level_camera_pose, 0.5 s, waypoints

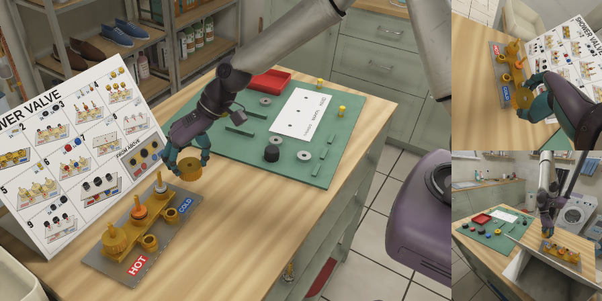R -84 613 680, 0 100 0, -94 1 -35, 47, tips 15 16 124, 24 78 125, 6 78 125, -10 43 56, -22 42 51. Base. Camera 1577, 0 64 77, 100 0 0
R479653420500600500406501465047t500500500i500500500m500500500r500500500l500500500 B500500500

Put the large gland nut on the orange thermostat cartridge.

R455645399500600500447500415032t503537489i497481496m499480494r499500500
